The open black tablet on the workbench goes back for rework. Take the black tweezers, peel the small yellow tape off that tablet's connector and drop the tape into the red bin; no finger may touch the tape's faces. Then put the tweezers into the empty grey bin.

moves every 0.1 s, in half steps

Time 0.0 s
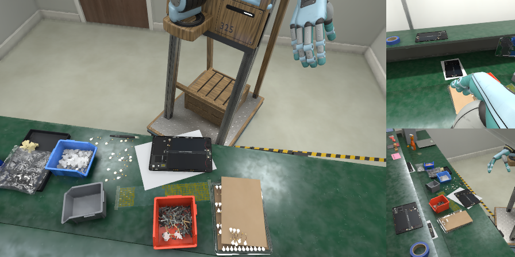C553 R581578374552579469445503417096t515488623i521606624m504606625r487607622l472604602e509495476

R500498502
Rm500498500
Ri498500500m500481499r500489501l500498501
Ri496500500m500456485r500458494l502476507
Ri495500500m502444462r502436467l506446496
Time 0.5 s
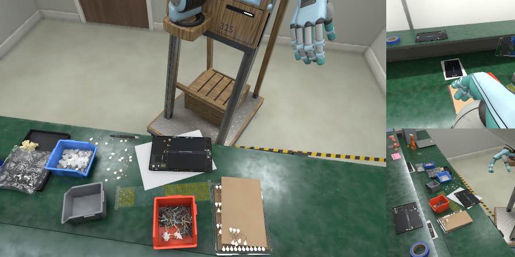C553 R581578374552579469445503417087t515488623i518605624m504574618r487579621l473591608e509495476

Rm502457456r503448447l507438468
Ri498500500m502481468r502477454l504461454
Rr501496475l502488462
Rm500499494r500500493l500501483
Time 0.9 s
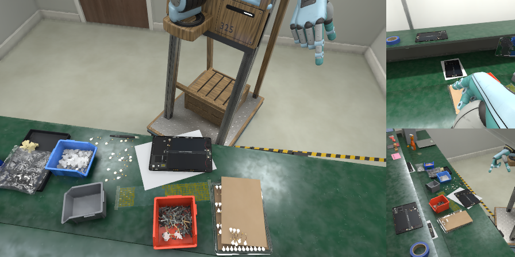C553 R581578374552579469445503417071t515488623i516605624m506544579r490540569l478539563e509495476

Ri499500500m500500495r500499497l501500495
R490504502t500503501i499496501r500500498l500500498
R474510501501498504500t500507501i500493501
R449522502501494506500t500510501i500490501l500500499
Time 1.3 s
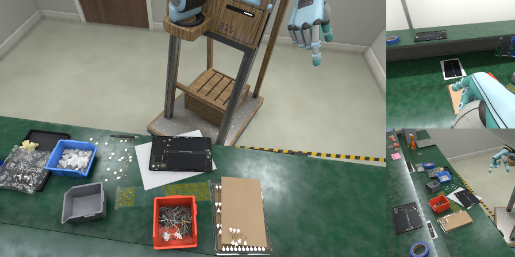C553 R579579374552580469445503416064t515493624i515599625m506544574r490540566l478539560e508495476

R425532501502492510500t500511500i500490500
R402542502502490512500t500509499i500490496
R384550501503490516500t500509495i500490491
R374556503505488515500t500511488i500490486
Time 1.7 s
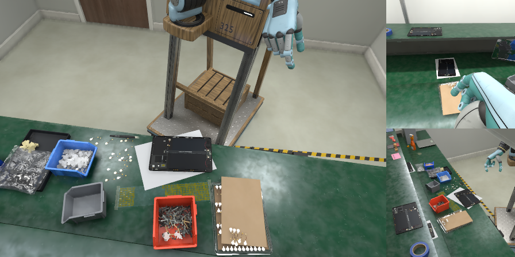C553 R563586374548584473450501413044t515505622i515585619m506544574r490540566l478539560e504495479

R368556505506488517500t501512484i501490486
R366558505506486517500t500510487i501491491
R366560503506486517500t500509492i501490496
R378556503505488515500t500509497i501490499
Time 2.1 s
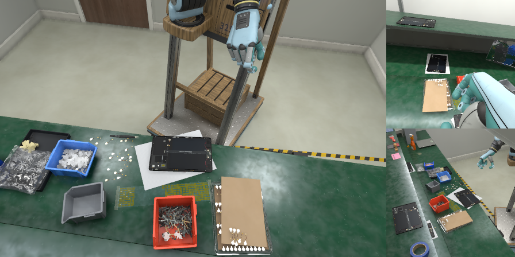C553 R541596374542588479457499410024t516519607i517573608m506544574r490540566l478539560e500494481

R396548503503490514500t501510499i501490500
R413542504502492512500t502510500i501495500
R421536504502492510500t501503501i500499500
R431534504504494509500t500499499i501496498m500500499r500500499l501500499
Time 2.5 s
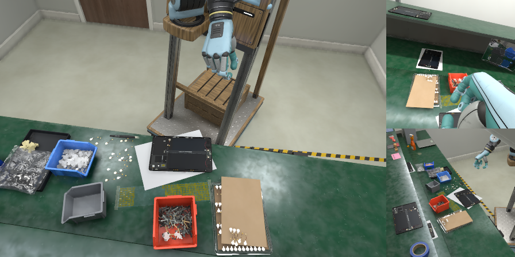C553 R527603375537591482461498408012t517528607i517566608m506544574r490540566l478539560e499494480

R440530504502494508500t499495500i500498500m501500500r500501500l501500500
R444528503502494508500t500499500m500500501
R445528503502494508500t501503500m500500501r500500501
R445528501501494506500
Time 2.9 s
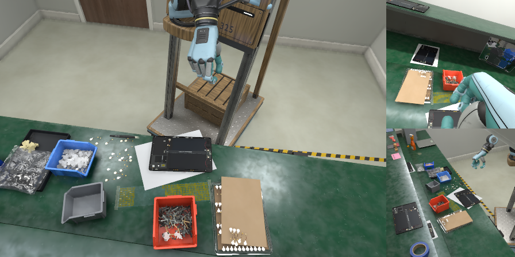C553 R517608375533593484464497407012t517527606i518564608m506543575r490540566l479539560e499494478

R437534501502494508500t500503499i500497499m500500499
R429538502502492508500t500507497i501492496m500500497r500500497l500500498
R421542504504490509500t500501500i500499500m500501500r500500499l499500500
R405550503504490511500t500500501i500503501m500500501l500500501
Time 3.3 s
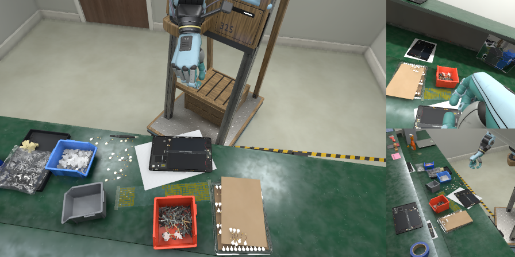C553 R506614376530595487468497405006t518531605i518561606m506544573r490540565l478539559e496495473

R391560504505488513500i499505502r500500501l500500501
R380568504505488515500r500500501
R376570503503486516500
R376572503503486516500
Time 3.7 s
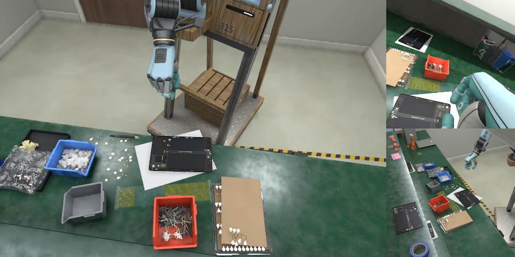C553 R486625376523597491475497403009t517530606i518564608m506543574r490540566l479539560e489498462

R374574503503488516500
R375574505503488516500
R376576505503488516500
R376576503506488517500
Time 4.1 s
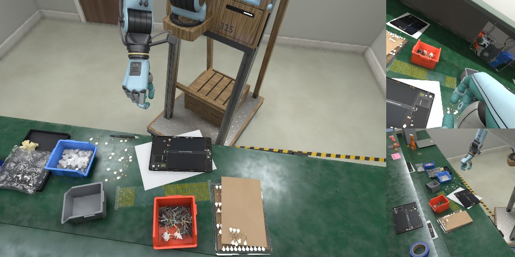C553 R466637377515599495482497402009t517530606i518564608m506543574r490540566l478539560e478503450

R376576503506488517500
R376576503504488518500
R378576505503488516500
R387570505503488514500
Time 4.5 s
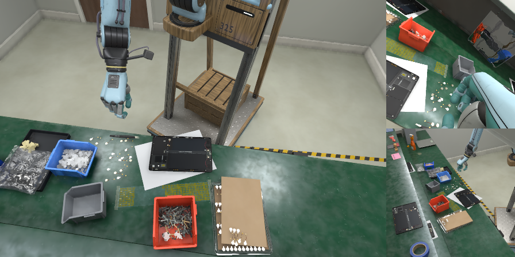C553 R446650377506600498489499401009t517530606i518564608m506543574r490540566l478539560e466511440

R398562502503490514500
R419550502502492512500
R441536502
R466520503
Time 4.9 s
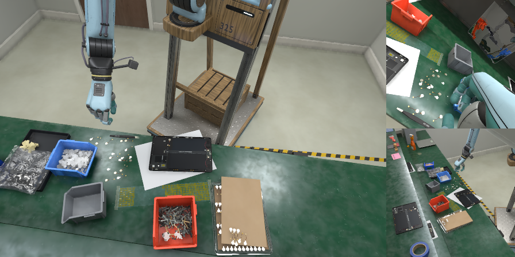C553 R433658377501600500493500400009t517530606i518564608m506543574r490540566l478539560e457519434

R484508501500498502500
hold
hold
R500498502
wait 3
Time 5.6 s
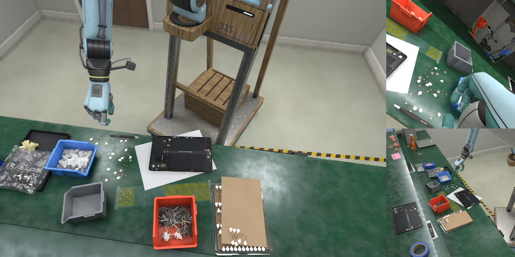C553 R431659378501600500494500400009t517530606i518564608m506543574r490540566l478539560e455520433

R502496502
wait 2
R505512503
R507532505
R509564506
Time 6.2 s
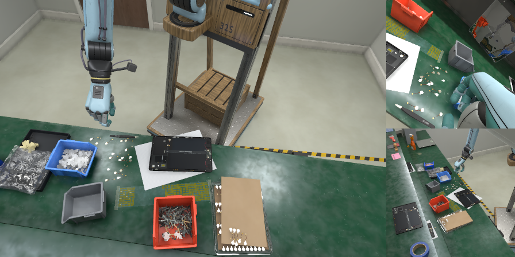C553 R432662378501600500494500400009t517530606i518564608m506543574r490540566l478539560e455521432

R512588508
R514602507
R514604507e491586418
R509588506e494578432
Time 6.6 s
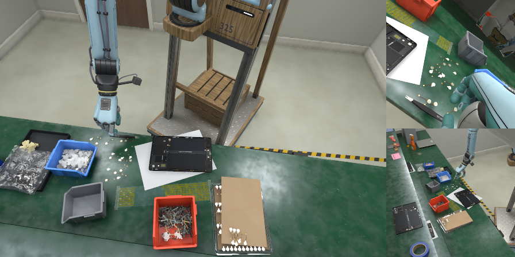C553 R434678379501600500494500400009t517530606i518564608m506543574r490540566l479539560e452533421

R507568503e495562448
R502540502e496538470
Re497518486
hold
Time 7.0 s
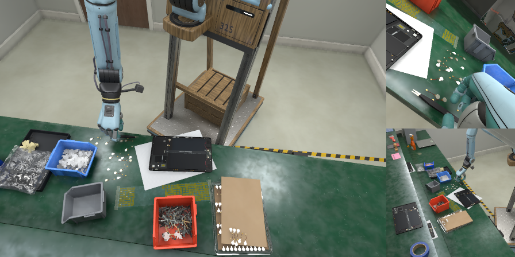C553 R434685379501600500494500400009t517530606i518564608m506543574r490540566l478539560e451540414

hold
hold
R500510502
R499522504
R499530504
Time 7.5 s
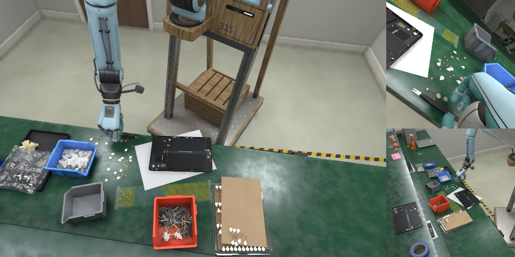C553 R434686379500600500494500400009t517530606i518564608m506543574r490540566l478539560e451542413

R500528502
R500518502
hold
hold
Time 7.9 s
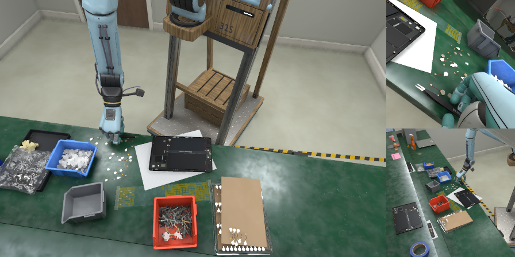C553 R434690379500600500494500400009t517530606i518564607m506543574r490540566l479539560e450545411

hold
Rt500502500i500499501
R502500502t500505500i500496501
R502502502
Ri501495500
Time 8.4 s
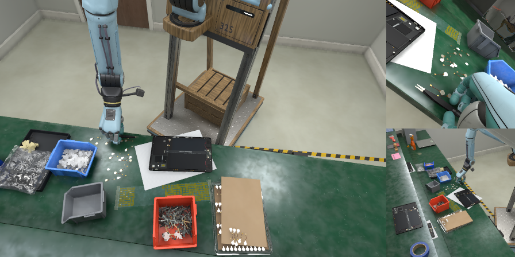C553 R434690379500600500494500400004t517534606i518562608m506543574r490540566l479539560e450545411

Ri501495500
Rt500501500i501495500
Rt500501500i500495500
R501502504t500502500i500495500
Rt500502500i500495500
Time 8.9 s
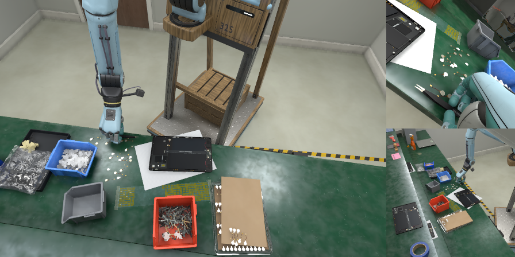C553 R434690379500600500494500400000t517536607i518558608m506543574r490540566l479539560e450546411

R501502504t500503500
Rt500499499i500499499
Rt501501498i501497498m500500498r500501498l500500498
Rt501502498m500500497r500500497l501500497
Rm500500497
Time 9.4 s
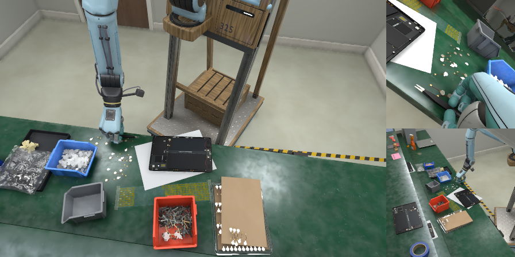C553 R434690379500600500494500400000t518536605i519557607m506543572r490540564l479539558e450546411

Rt500502499m500500497r500500497l501501497
R503492504m500500497r500500497
R503484504m500500497l500500498
R502476502i500497499m500500497r500500497l500500498
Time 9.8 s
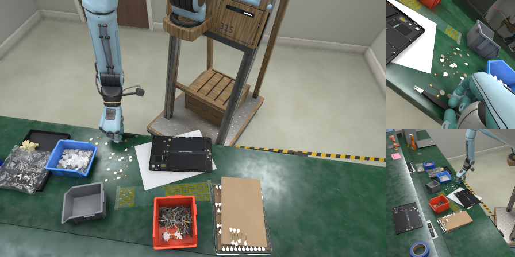C553 R434689380500600500494500400000t518537605i519556607m506543568r490540561l479540555e450545412

R500470500t500502500m500500497l500500498
R500466502500508500500m500500497r500501498l500501498
R501466504500518500500i500497499m500501498
R501474506500536500500t500503499m500501498l500501499
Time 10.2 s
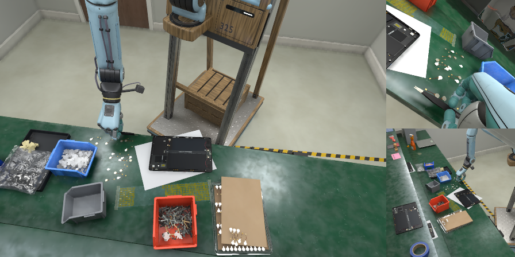C553 R434684380501600500488500401000t518537606i519555607m506544565r490541558l479541553e452541414

R500484508500550502500r499501499
R500492510500562502500
R500496512500568502500
R500498512500570502500
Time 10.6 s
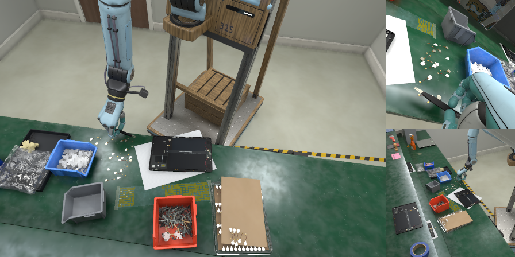C553 R434683381500600500456500410000t518537606i519555607m506544564r490542558l478541552e460539411

R502498512500572500500
R500498512500572500500
R500498512500572500500
R502498512500572502500
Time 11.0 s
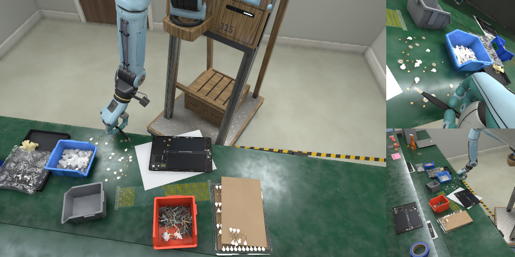C553 R433683383501600500425500434000t518537606i519555607m506544564r490542558l478541552e472539406

R502498510502572502500
R502498510502572502500
R502498508500574502500
R502498508500574502500
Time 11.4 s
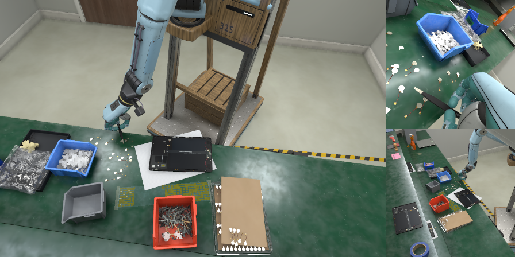C553 R433683385500600500405500469000t518537606i519555607m506544564r490542558l478541552e489542401

R502498508500572502500
R503500505500566500500
R502502502498558500500
R504510497498542500500
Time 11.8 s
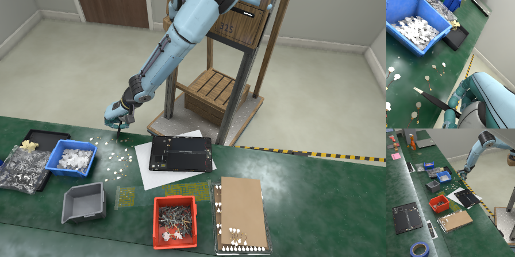C553 R433684386501600500400501505000t518537606i519555607m506544564r490542558l478541552e515554395

R503516495498526502500
R502516498e545560491
hold
hold
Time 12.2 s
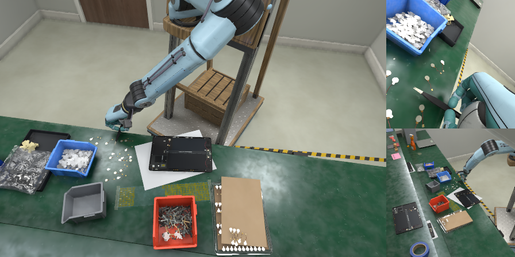C553 R434687385500600500401500513000t518537606i519555607m506544564r490542558l478541552e527566393

R500500502
hold
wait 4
R498498502
hold
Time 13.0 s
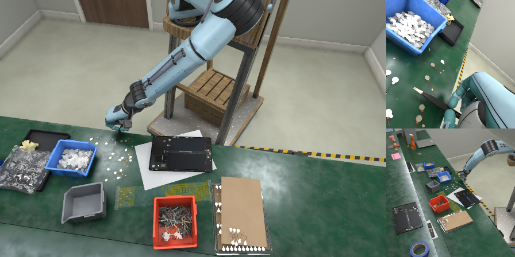C553 R433687385500600500401500513000t518537606i519555607m506544564r490542558l478541552e527566393

Rt501504498i500498500r500501499
hold
hold
R500502498
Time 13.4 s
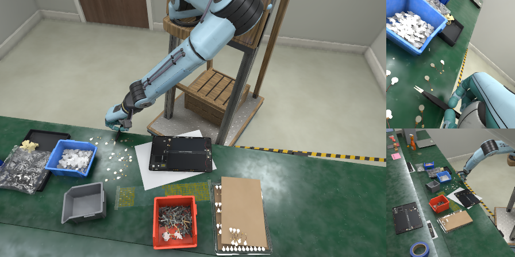C553 R433687385500600500401500513000t518537606i519556608m506544564r490542557l478541552e527566393

R499508496
R499512494
R501514494
hold
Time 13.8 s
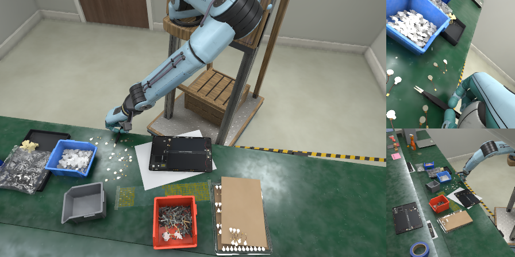C553 R433689384500600500401500513000t518537606i519556608m506544564r490542557l478541552e527568393

hold
hold
Ri501497498
hold
